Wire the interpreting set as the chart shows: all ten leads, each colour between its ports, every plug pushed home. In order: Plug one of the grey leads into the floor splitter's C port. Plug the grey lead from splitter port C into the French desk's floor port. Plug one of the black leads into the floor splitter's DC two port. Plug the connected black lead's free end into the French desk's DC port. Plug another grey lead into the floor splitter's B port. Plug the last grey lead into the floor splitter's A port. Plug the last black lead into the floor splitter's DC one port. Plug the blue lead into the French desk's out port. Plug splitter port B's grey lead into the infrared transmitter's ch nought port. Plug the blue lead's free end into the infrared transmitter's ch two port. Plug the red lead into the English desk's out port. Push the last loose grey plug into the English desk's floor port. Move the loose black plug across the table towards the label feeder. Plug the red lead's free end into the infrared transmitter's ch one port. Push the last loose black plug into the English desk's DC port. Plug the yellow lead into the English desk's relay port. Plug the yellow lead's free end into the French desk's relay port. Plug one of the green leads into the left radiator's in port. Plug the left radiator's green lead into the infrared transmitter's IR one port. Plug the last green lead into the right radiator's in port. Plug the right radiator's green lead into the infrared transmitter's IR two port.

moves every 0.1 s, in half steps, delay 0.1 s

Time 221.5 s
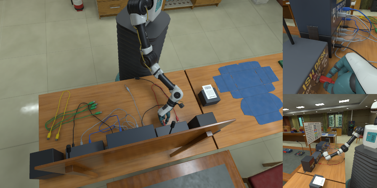C563 R567795338516580442404500473000t514537624i516559626m507545563r490543556l478542551e537744435

hold
R505494497
R501494502
R498496505
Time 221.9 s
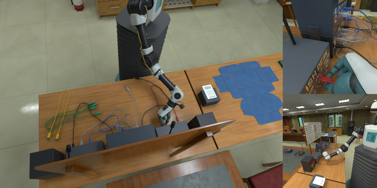C563 R567795338516579441404500473000t514537624i516559626m507545563r490543556l478542551e536745436

R496496509
R496496509
Rt504533483i507465481
Rt504534482i507464480
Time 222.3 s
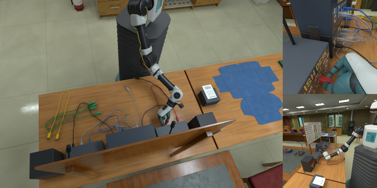C563 R566795338517579441404500473000t515537624i516559626m507545563r490543556l478542551e534746437

Rt505536480i508462478
Rt504536481
Rt502519493i504479492
Rt500499500i500499500
